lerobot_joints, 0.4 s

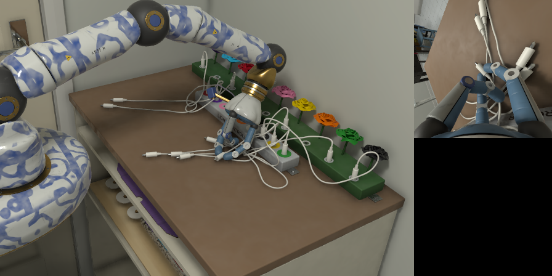R joints -9 72 -27 51 8 98 -28, 528 -77 866, -62 -20 -76, 72 22 -65, 19, tips 0 28 102, 12 3 147, -11 3 147. Torso joints 540. Base. Camera -67 -922 1585, 45 70 -55, 85 -52 4
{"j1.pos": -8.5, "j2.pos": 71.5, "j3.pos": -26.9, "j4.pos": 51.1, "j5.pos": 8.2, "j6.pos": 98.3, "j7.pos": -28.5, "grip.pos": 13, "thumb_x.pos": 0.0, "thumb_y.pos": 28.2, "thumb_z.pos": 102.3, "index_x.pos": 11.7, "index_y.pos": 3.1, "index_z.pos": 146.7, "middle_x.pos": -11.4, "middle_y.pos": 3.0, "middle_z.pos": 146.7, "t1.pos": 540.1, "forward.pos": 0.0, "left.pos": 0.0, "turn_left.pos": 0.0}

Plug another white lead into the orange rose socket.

{"j1.pos": -8.5, "j2.pos": 71.6, "j3.pos": -26.9, "j4.pos": 51.4, "j5.pos": 8.3, "j6.pos": 98.1, "j7.pos": -28.6, "grip.pos": 2, "thumb_x.pos": 0.0, "thumb_y.pos": 28.3, "thumb_z.pos": 102.1, "index_x.pos": -4.0, "index_y.pos": 0.4, "index_z.pos": 138.5, "middle_x.pos": 3.8, "middle_y.pos": 0.1, "middle_z.pos": 138.4, "t1.pos": 540.0, "forward.pos": -0.1, "left.pos": 0.1, "turn_left.pos": 0.0}
